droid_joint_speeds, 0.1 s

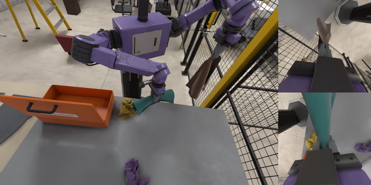R joints 119 30 60 114 -49 -81 8, 421 -77 1041, 0 0 -100, 100 -1 0, 27. L joints 154 46 50 101 -9 -117 -10, 444 233 1282, 0 0 -100, -100 1 0, 2. Torso joints 837. Base. Camera 786 -372 1657, -55 29 -78, 41 91 4

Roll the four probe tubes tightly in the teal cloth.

[0.00, 0.01, 0.00, 0.00, 0.00, 0.00, -0.01, 0.78, 0.00, -0.01, 0.00, 0.00, 0.00, 0.00, 0.00, 1.00, 0.000, 0.001, 0.000, 0.08]
